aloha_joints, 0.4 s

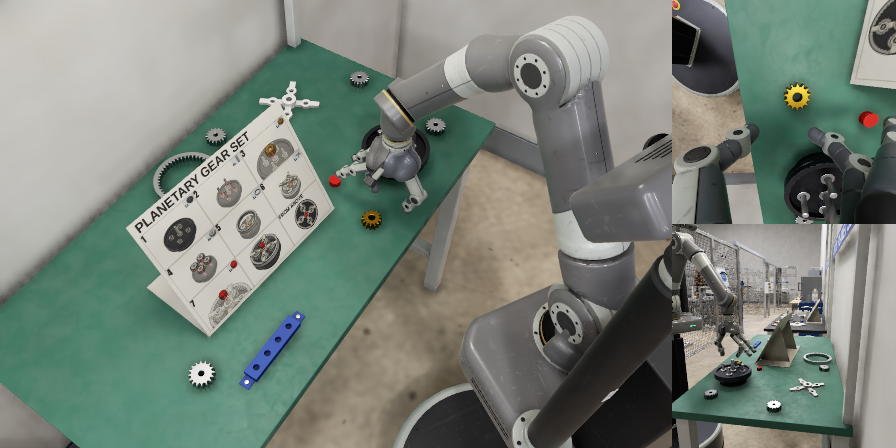R joints -4 30 8 112 -18 45 -22, 552 91 81, 0 0 -100, 90 44 0, 65, tips 0 -45 176, 30 124 157, 0 43 178, -30 124 157. Torso joints 797. Base. Camera -195 558 1199, 53 -23 -82, -41 -91 -1
[-0.067, 0.516, 0.140, 1.958, -0.315, 0.780, -0.387, 0.43, 0.000, -0.045, 0.176, 0.030, 0.124, 0.157, 0.000, 0.043, 0.178, -0.030, 0.124, 0.157, 0.797, 0.000, 0.000, 0.000]

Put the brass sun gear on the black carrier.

[-0.185, 0.535, 0.076, 1.931, -0.267, 0.785, -0.083, 0.43, 0.000, -0.046, 0.175, 0.030, 0.124, 0.157, 0.000, 0.044, 0.178, -0.030, 0.125, 0.157, 0.797, 0.000, 0.000, 0.000]
